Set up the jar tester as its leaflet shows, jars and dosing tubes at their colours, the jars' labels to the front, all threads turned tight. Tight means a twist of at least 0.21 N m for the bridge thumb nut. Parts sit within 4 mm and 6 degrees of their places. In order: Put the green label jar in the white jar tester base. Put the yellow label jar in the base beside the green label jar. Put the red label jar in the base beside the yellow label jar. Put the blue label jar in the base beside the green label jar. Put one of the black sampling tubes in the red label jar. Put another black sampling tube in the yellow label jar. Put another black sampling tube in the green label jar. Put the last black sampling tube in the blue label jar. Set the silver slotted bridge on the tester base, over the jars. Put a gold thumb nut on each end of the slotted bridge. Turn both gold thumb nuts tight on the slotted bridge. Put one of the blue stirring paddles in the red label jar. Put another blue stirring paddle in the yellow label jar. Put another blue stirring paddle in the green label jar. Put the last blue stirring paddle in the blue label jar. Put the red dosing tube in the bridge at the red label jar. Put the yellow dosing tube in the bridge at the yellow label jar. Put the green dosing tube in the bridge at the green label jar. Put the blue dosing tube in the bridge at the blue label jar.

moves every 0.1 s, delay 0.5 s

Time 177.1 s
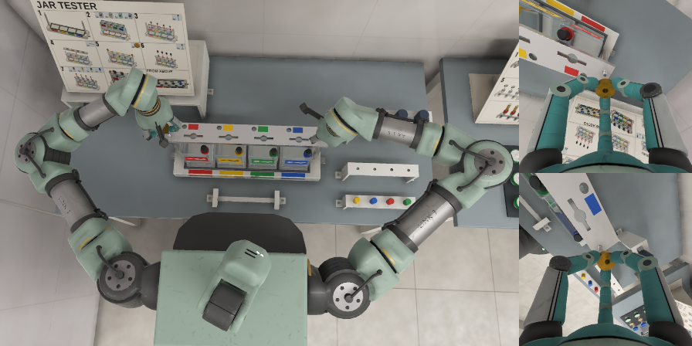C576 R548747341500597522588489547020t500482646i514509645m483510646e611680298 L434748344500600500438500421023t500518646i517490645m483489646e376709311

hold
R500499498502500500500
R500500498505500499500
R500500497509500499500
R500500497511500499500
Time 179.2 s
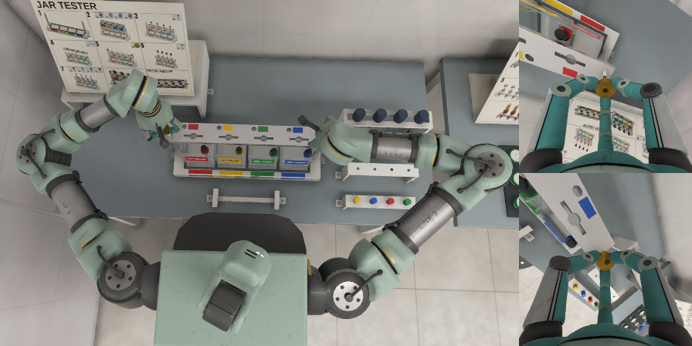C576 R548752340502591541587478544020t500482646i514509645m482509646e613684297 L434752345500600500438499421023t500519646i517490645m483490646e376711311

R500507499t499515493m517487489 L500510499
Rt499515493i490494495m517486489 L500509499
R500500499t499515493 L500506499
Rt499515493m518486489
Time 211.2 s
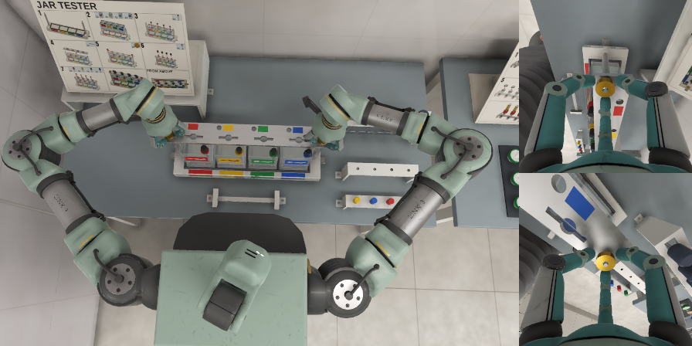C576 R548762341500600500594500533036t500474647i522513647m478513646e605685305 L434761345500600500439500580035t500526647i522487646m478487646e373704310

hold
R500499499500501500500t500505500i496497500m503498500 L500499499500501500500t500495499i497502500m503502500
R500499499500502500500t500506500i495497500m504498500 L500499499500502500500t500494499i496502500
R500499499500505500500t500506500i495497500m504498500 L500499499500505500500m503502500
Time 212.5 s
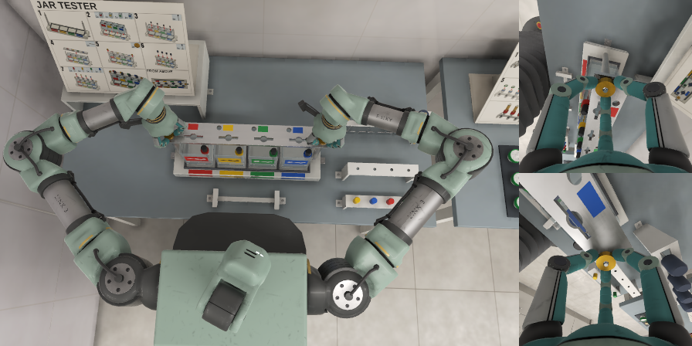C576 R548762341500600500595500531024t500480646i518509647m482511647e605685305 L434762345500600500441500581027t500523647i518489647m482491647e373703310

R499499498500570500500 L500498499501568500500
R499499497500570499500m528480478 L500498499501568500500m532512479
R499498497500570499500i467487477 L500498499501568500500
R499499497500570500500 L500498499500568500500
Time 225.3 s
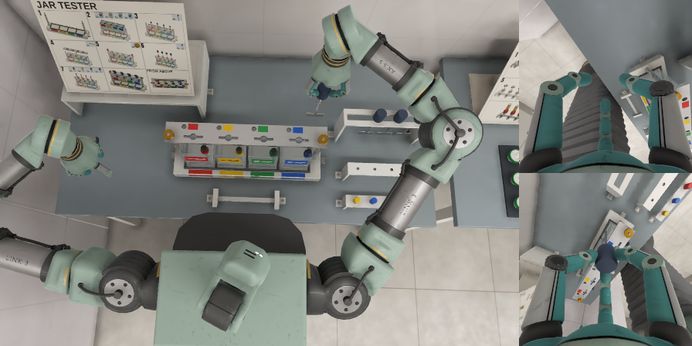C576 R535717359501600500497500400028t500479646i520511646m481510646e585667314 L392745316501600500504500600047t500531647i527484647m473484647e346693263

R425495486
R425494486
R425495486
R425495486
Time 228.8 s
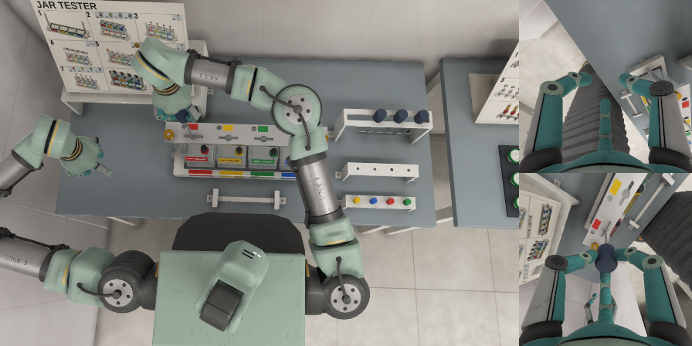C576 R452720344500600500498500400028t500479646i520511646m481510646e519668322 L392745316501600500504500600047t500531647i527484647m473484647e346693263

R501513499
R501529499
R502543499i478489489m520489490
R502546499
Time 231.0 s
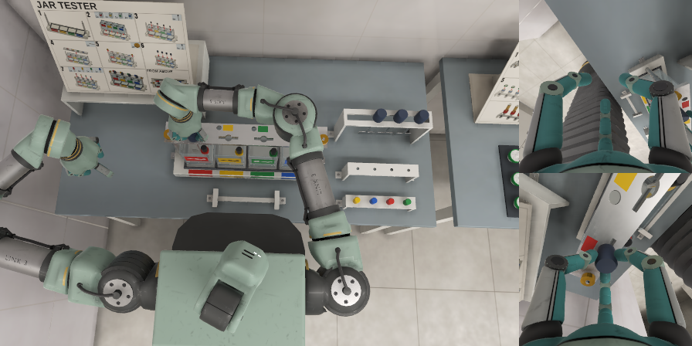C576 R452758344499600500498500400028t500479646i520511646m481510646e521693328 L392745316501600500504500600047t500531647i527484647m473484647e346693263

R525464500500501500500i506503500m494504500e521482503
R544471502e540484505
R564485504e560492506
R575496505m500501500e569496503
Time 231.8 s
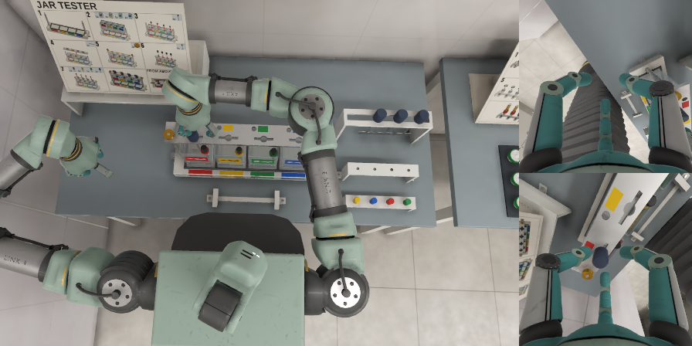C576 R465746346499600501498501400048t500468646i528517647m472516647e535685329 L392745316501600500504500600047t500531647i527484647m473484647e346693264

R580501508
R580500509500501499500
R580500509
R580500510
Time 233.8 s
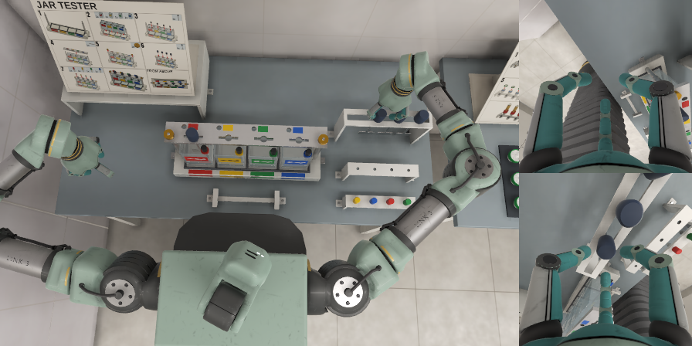C576 R595764365500600500497500400049t500467647i528517647m472516647e613694297 L393745316501600500504500600047t500531647i527484647m473484647e346693263

hold
R499498499
R499498500
hold
hold
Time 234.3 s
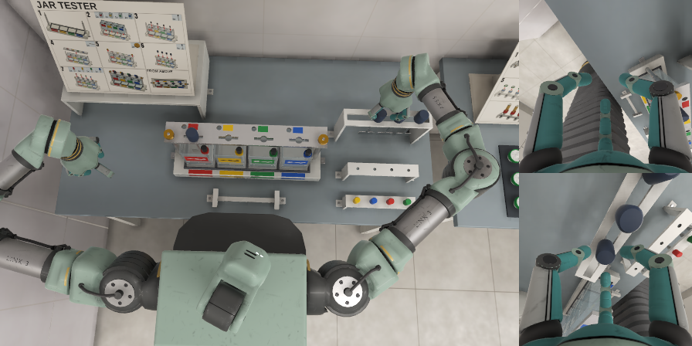C576 R595765365500600500497500400049t500467647i528517647m472516647e614695297 L393745316501600500504500600047t500531647i527484647m473484647e346693263

hold
R500507498t500505500i497498500m504498500
R501515498t500506500i496497500m505497500
R501517498t500506500
R501512499t500506500i496497500m505497500
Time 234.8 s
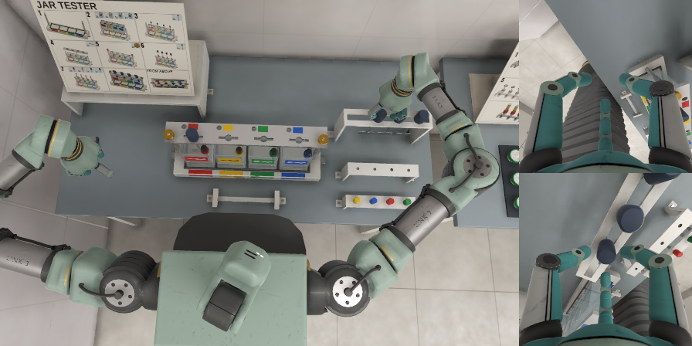C576 R595764365500600500497500400049t500467647i528517647m472516647e613694298 L393745316501600500504500600047t500531647i527484647m473484647e346693263

Rt500506500i496498500m505497500
R500501499t500506500i496498500m505497500
Rt500506500i496498500m502499500
Rt500501499i496498500m500500499
Rt500505497i496497498m506496497
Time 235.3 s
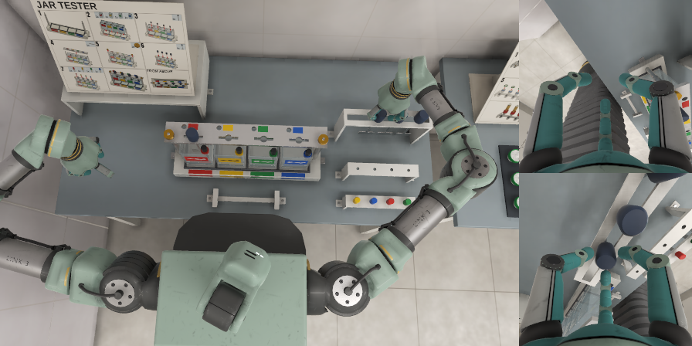C576 R595769365500600500497500400040t500473647i525514647m476514647e613697298 L393745316501600500504500600047t500531647i527484647m473484647e346693263

R500497498t500511495i488493494m514491493
R500482499t500515494i485491492m518489492
R500463499
R500445499t500514494i484491492m517489491
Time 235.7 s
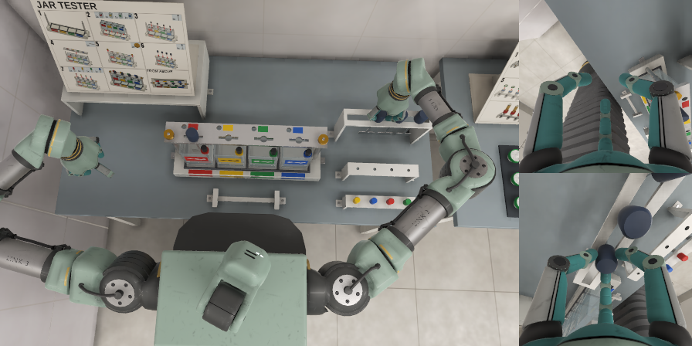C576 R595770365500600500497500400031t500478648i521512647m479513647e613697298 L393745316501600500504500600047t500531647i527484647m473484647e346693263

R500437498
R500434498t500515493i482490491m519488490
R500434499t500517492i480488489m521486488
R498434499t500518491i479488488m522486487
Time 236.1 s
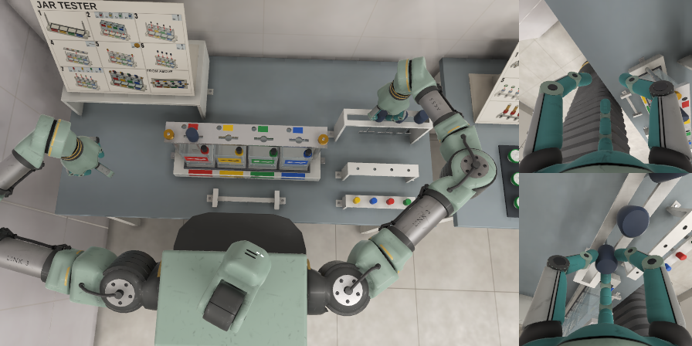C576 R595765365500600500497500400028t500480647i520512646m481512647e613695298 L393745316501600500504500600047t500531647i527484647m473484647e346693263

R493436498
R474448494
R453464490
R435480487
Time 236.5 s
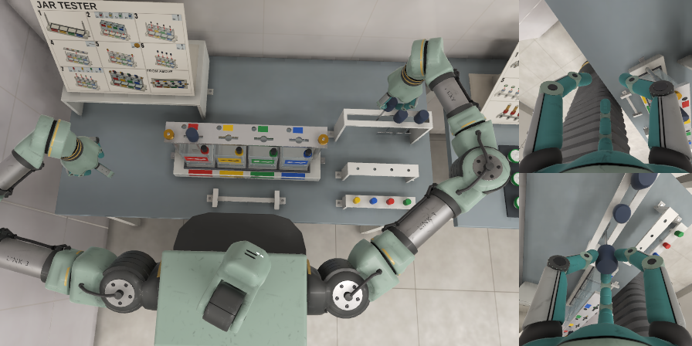C576 R595742365500600501497501400028t500480646i520512646m481512646e613683296 L393745316501600500504500600047t500531647i527484647m473484647e346693263

R427488486
R424492486
R424492486
R425490486
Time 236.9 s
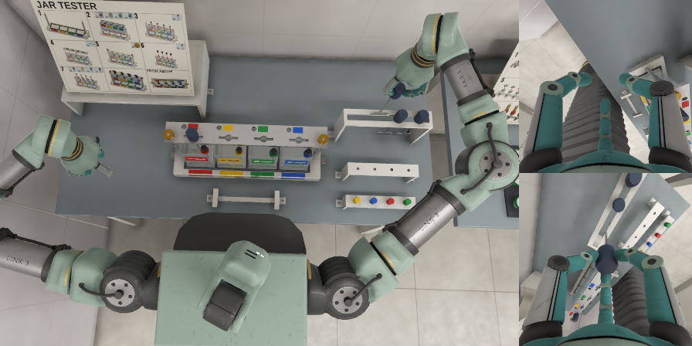C576 R588723364500600501497501400028t500480646i520512646m481512646e609673297 L393745316501600500504500600047t500531647i527484647m473484647e346693263

R425488486
R425487486
R425487486
R425487486
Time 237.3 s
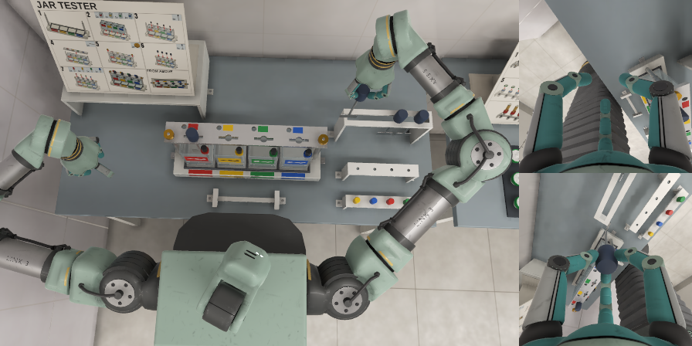C576 R560720359501600501497501400028t500480646i520512646m481512646e602670303 L393745316501600500504500600047t500531647i527484647m473484647e346693263

R425488486
R425491486
R426497485
R426504483
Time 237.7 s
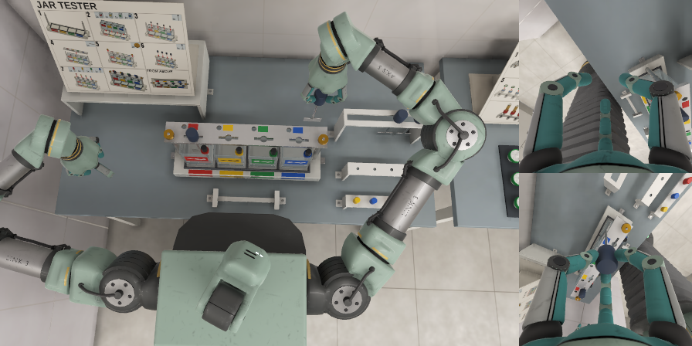C576 R536716355501600500497500400028t500480646i520512646m481512646e592667310 L393745316501600500504500600047t500531647i527484647m473484647e346693263

R429509483
R438512484
R452511487
R472507491
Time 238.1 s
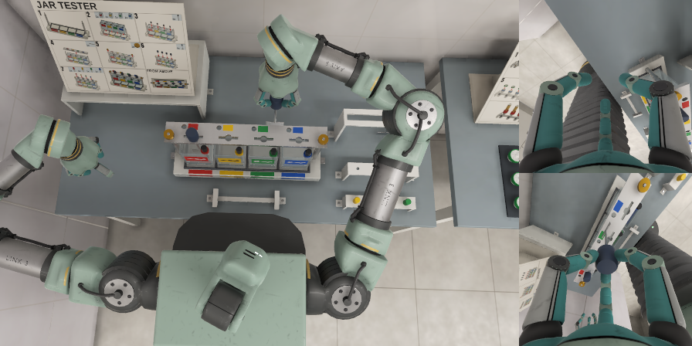C576 R508713351501600500497500400028t500480646i520512646m481512646e573664318 L392745316501600500504500600047t500531647i527484647m473484647e346693263

hold
hold
hold
hold
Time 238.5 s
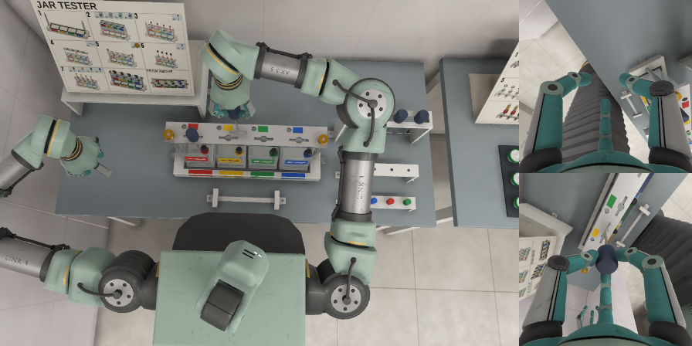C576 R483717345501600500497500400028t500480646i520512646m481512646e551665324 L392745316501600500504500600047t500531647i527484647m473484647e346693263

hold
hold
hold
hold
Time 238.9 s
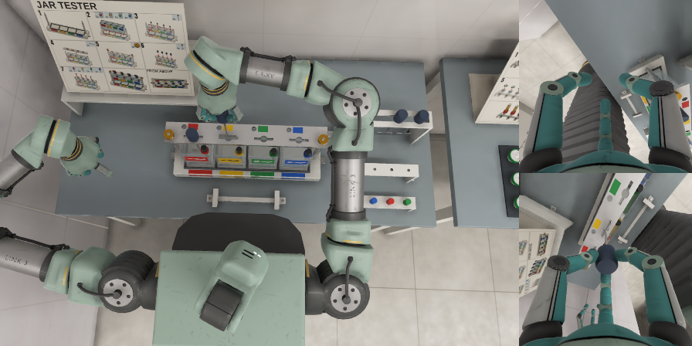C576 R478718344500600500497500400028t500480646i520512646m481512646e545666325 L393745316501600500504500600047t500531647i527484647m473484647e346693263

hold
R504500499500499501500
R504503499
R504505499499499501500
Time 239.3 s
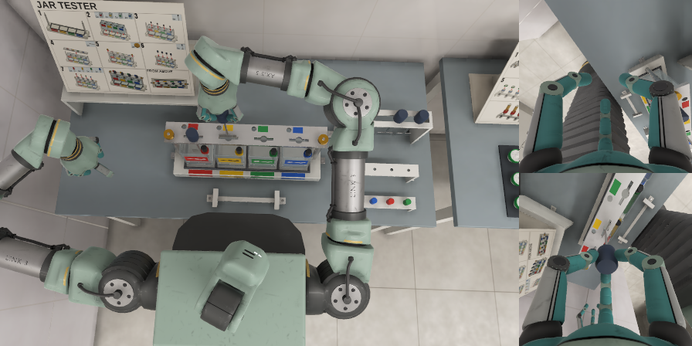C576 R478718344500600500497500400028t500480646i520512646m481512646e545667325 L392745316501600500504500600047t500531647i527484647m473484647e346693263

R503506498
R502506498
R501506498
R501504499
hold
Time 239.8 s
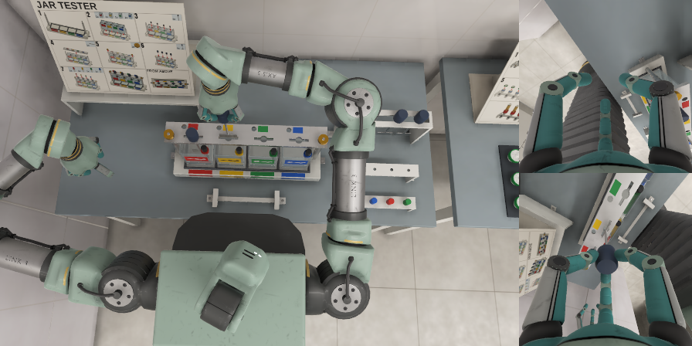C576 R478719344499600500497500400028t500480646i520512646m481512646e546667325 L392745316501600500504500600047t500531647i527484647m473484647e346693263

Rt500517492i480487488m522485487
hold
hold
hold
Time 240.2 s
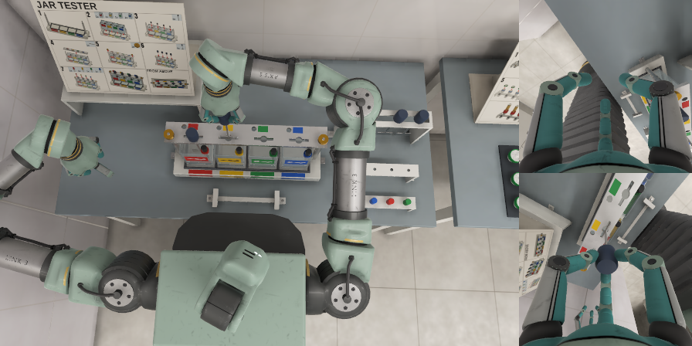C576 R479722344499600499498499400028t500480646i520512646m481512646e547669326 L392745316501600500504500600047t500531647i527484647m473484647e346693263

R501513498
R501529498
R502543498
R502546499
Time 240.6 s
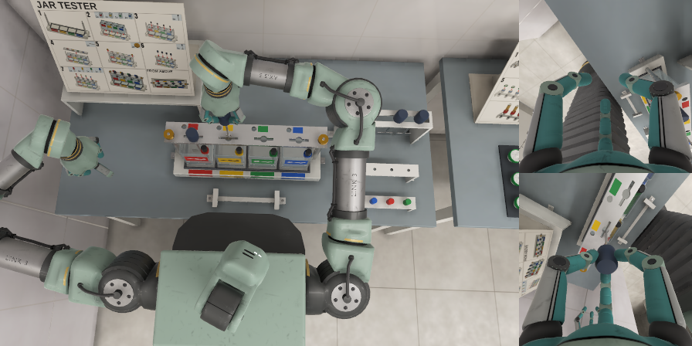C576 R479722344499600499498499400028t500480646i520512646m481512646e547670326 L392745316501600500504500600047t500531647i527484647m473484647e346693263

R501547499
R501547498
R501544498
R501540498
R501530499
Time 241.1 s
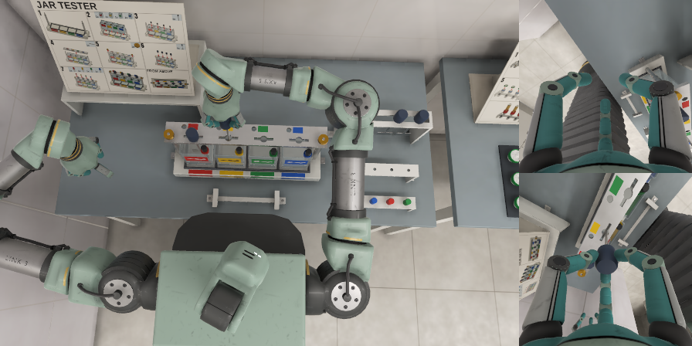C576 R479731344499600499498499400028t500480646i520512646m481512646e548675328 L392745316501600500504500600047t500531647i527484647m473484647e346693263

R501520499
R501509498
hold
hold
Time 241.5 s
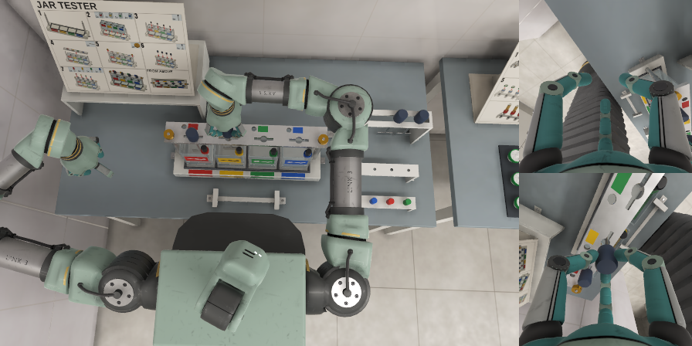C576 R479751344499600499498499400028t500480646i520512646m481511646e548690330 L392745316501600500504500600047t500531647i527484647m473484647e346693263

hold
hold
hold
R501499499t500509497i489493495m512492495
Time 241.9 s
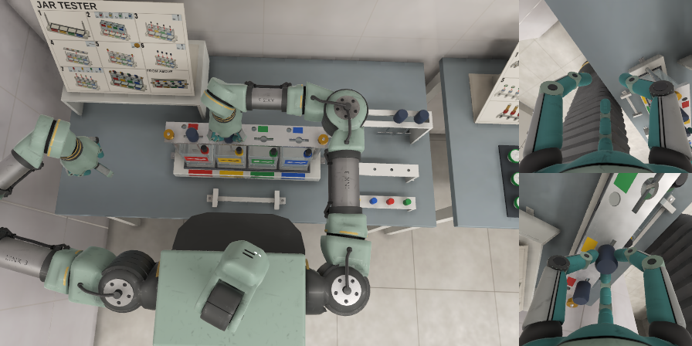C576 R478758344499600499498499400028t500480646i520512646m481511646e548693330 L392745316501600500504500600047t500531647i527484647m473484647e346693263

R501499499500499501500t500499500i499500500m501500500
Rt500498500i501501500m499501500
R502496499500500500500t500497500i502501500m498501500
R503483499t500497500i503501500m497502500
R508468499t500492500i507504500m494504500
R526464499t500492500m492504499
R547471499i504502500m495503499
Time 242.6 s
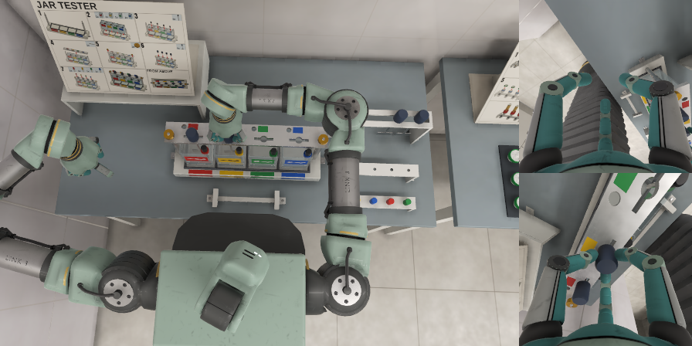C576 R479758344498600499499499400031t500478647i521512646m479512647e549694330 L392745316501600500504500600047t500531647i527484647m473484647e346693263

R567486500t500497500i502501500m498501500
R577497501
R582505503
R583506505
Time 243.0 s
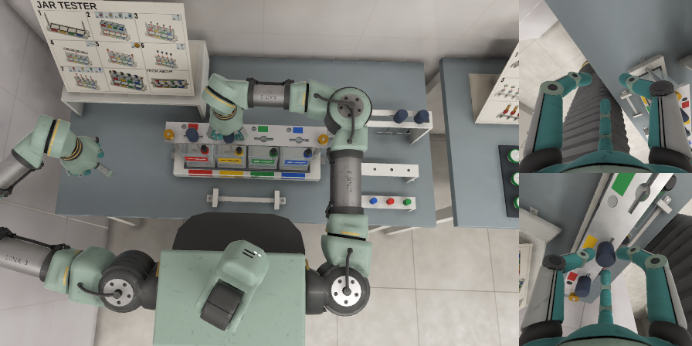C576 R481750344499600499498499400044t500471647i526515646m474515647e551688330 L392745316501600500504500600047t500531647i527484647m473484647e346693263

R582506507
R581505508500500499500
R581505509
R582504511
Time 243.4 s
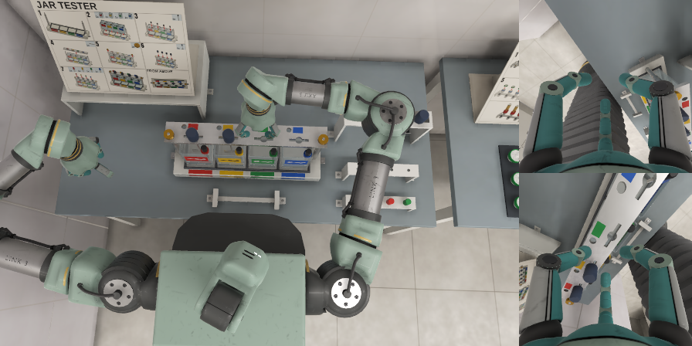C576 R507747345498600500498500400049t500468647i528516646m472517647e576685324 L393745316501600500504500600047t500531647i527484647m473484647e346693263

R582505511
R582505512
R581506512
R581507514
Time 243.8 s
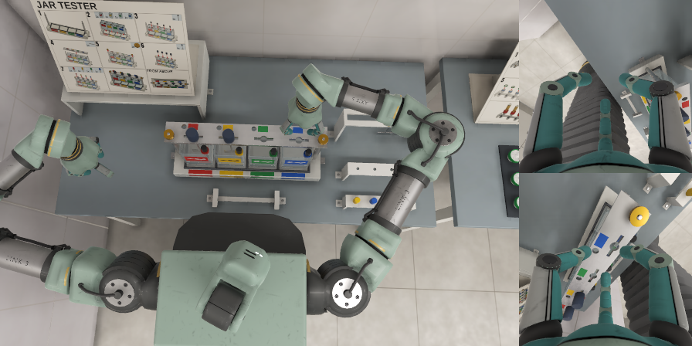C576 R537749348499600499498499400049t500468647i528516646m472517647e598686311 L392745316501600500504500600047t500531647i527484647m473484647e346693263

R580510516
R578513519501501499500
R576517522
R571518523
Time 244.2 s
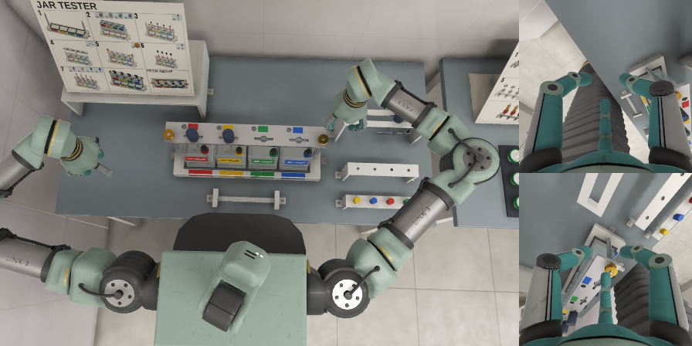C576 R567752353499600499498499400049t500468647i528516646m472516647e612688298 L393745316501600500504500600047t500531647i527484647m473484647e346693263

R554521518
R535521511
R515515505
hold
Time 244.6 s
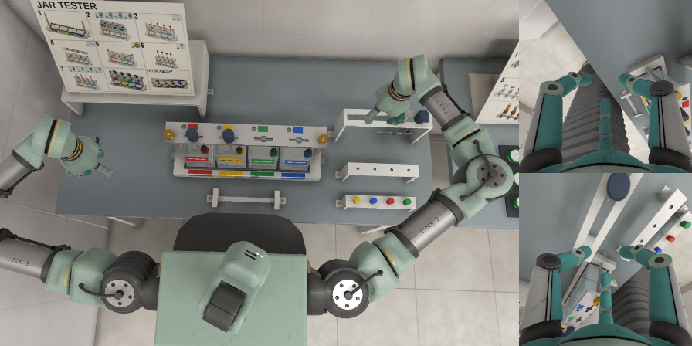C576 R592756358499600499497499400049t500468647i528516646m472516647e616689293 L393745316501600500504500600047t500531647i527484647m473484647e346693263

hold
R499498499
hold
R500500499t500505500i497498500m504497500
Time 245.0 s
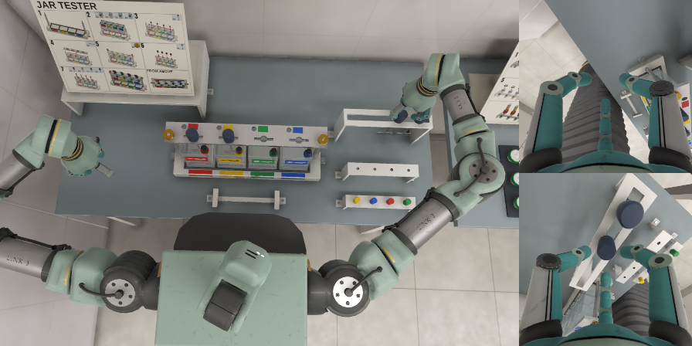C576 R611764365499600499497499400049t500468647i528516646m472516647e616694295 L393745316501600500504500600047t500531647i527484647m473484647e346693263

R500507499t500506500i496498500m505497500
R500514498500500499500t500506500i496498500
R499515498t500506500i496498500m505497500
R499511498t500506500i496498500m505497500
R500505498t500506500i496498500m505497500
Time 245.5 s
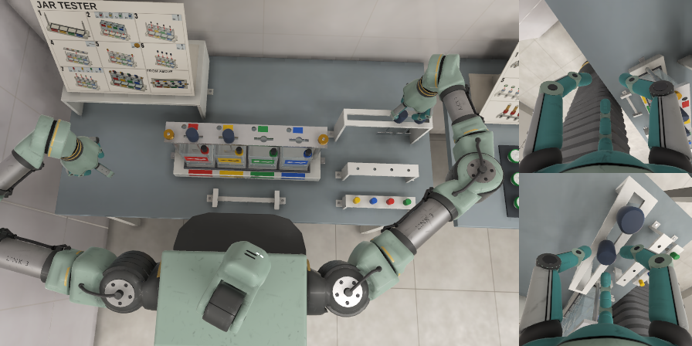C576 R612764365500600500497500400049t500468647i528516646m472516647e615695295 L393745316501600500504500600047t500531647i527484647m473484647e346693263

Rt500506499i496497500m500500499
Rt500501499i500499500m502499499
Rt500507497i492495497m510494496
Rt500512494i486492493m517490492
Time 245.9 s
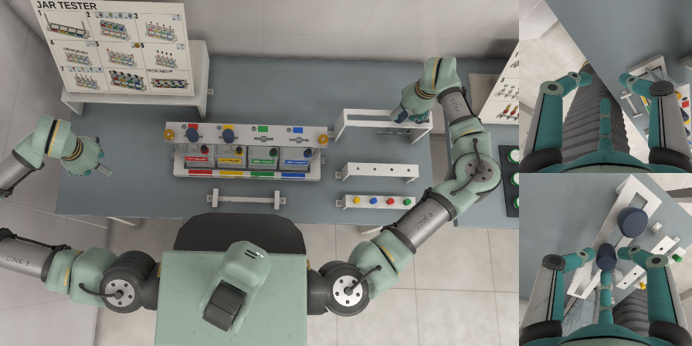C576 R612769365500600500497500400036t500476647i523514646m477513647e615697296 L393745316501600500504500600047t500531647i527484647m473484647e346693263

R500496499t500513494i485491492m517490492
R500481499
R499462499t500512495
R499444499
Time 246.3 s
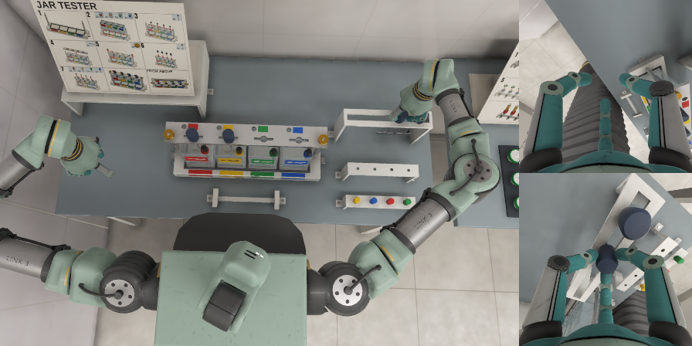C576 R612770365500600500497500400031t500479647i521513647m479512647e615698295 L393745316501600500504500600047t500531647i527484647m473484647e346693263

R499435499t500513495i485491493m517490492
R499431499t500515493i482490491m519489490
R499431499t500516493i480489490m521488489
R497432498t500517492i479488489m522487488
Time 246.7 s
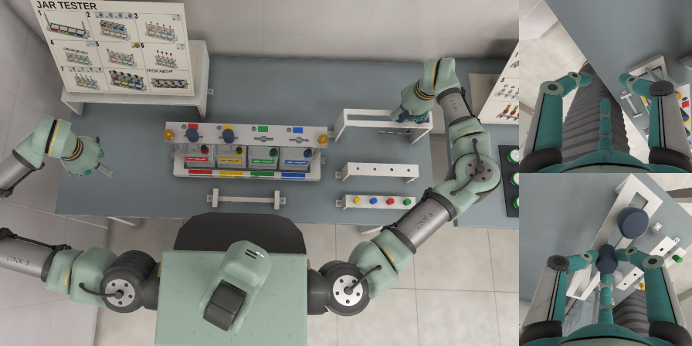C576 R612765365500600500497500400028t500480646i520512646m481511646e615695295 L393745316501600500504500600047t500531647i527484647m473484647e346693263

R491435497
R471448493
R450463489
R432479486
